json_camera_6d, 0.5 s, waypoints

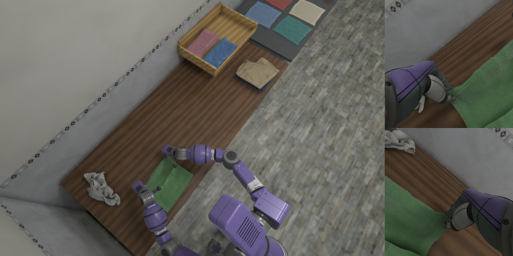R -170 185 1566, -7 37 92, -85 -51 15, 0, tips 15 37 126, 21 52 126, 4 52 126, -13 47 122. L -321 382 1473, -6 37 93, 72 66 -21, 0, tips 15 -36 126, 21 -51 126, 2 -49 125, -13 -48 121. Base. Camera 1583, 2 -41 -91
{"right": {"position": [-0.170, 0.185, 1.566], "rotation": [-0.525, 0.775, -0.352, -0.848, -0.509, 0.146], "gripper": 0.000, "thumb": [0.015, 0.037, 0.126], "index": [0.021, 0.052, 0.126], "middle": [0.004, 0.052, 0.126], "ring": [-0.013, 0.047, 0.122]}, "left": {"position": [-0.321, 0.382, 1.473], "rotation": [0.693, -0.654, 0.305, 0.719, 0.661, -0.215], "gripper": 0.000, "thumb": [0.015, -0.036, 0.126], "index": [0.021, -0.051, 0.126], "middle": [0.002, -0.049, 0.125], "ring": [-0.013, -0.048, 0.121]}, "base": [0.000, 0.000, 0.000]}

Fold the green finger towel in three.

{"right": {"position": [-0.145, 0.194, 1.539], "rotation": [-0.526, 0.773, -0.355, -0.845, -0.521, 0.117], "gripper": 0.000, "thumb": [0.019, 0.073, 0.108], "index": [0.019, 0.030, 0.116], "middle": [0.005, 0.041, 0.120], "ring": [-0.013, 0.047, 0.122]}, "left": {"position": [-0.297, 0.391, 1.447], "rotation": [0.692, -0.652, 0.310, 0.717, 0.671, -0.188], "gripper": 0.000, "thumb": [0.019, -0.073, 0.108], "index": [0.018, -0.030, 0.116], "middle": [0.005, -0.039, 0.120], "ring": [-0.013, -0.047, 0.121]}, "base": [0.000, 0.000, 0.000]}
